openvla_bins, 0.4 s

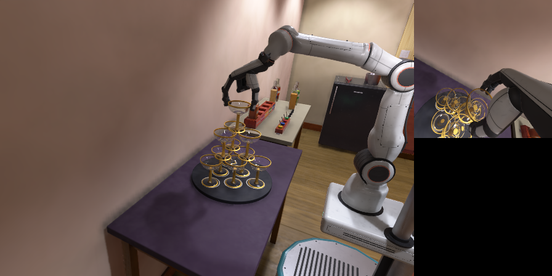R 137 -143 1052, -5 91 41, -84 -26 48, 93, tips 21 8 176, 34 123 178, 9 123 178, -14 61 80, -31 59 73. Base. Camera 674, 5 -91 -42

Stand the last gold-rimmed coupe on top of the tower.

128 120 124 128 128 128 216 128 118 128 128 138 128 128 139 128 128 124 132 128 125 132 128 128 128
